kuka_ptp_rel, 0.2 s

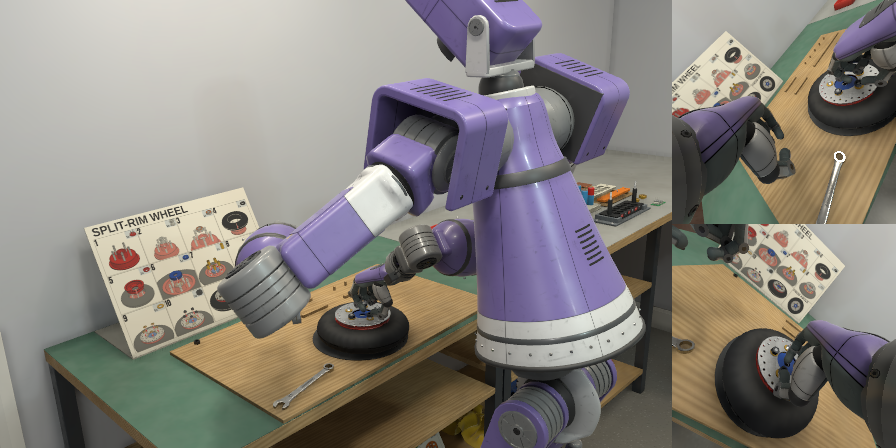R joints 33 21 -74 120 -19 -93 71, 327 13 72, 14 -4 -99, 99 3 14, 5, tips 17 33 104, 18 63 108, 7 44 74, -10 40 66. L joints 25 66 -40 129 39 -52 27, 356 196 122, 0 0 -100, -86 51 0, 9, tips 17 -30 106, 18 -64 108, 6 -43 74, -10 -40 66. Torso joints 516. Base. Camera -591 967 709, 69 -65 -31, -70 -71 -5

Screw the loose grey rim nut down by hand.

R: PTP_REL {A1 -0.41, A2 -1.04, A3 0.66, A4 0.68, A5 -1.08, A6 -2.62, A7 0.65}
R: GRIP(14.8)
R: SET_thumb({thumb_x -0.1, thumb_y -1.1, thumb_z 0.2})
L: PTP_REL {A1 -0.12, A2 0.12, A3 0.04, A4 0.14, A5 -0.10, A6 0.07, A7 0.12}
L: GRIP(9.0)
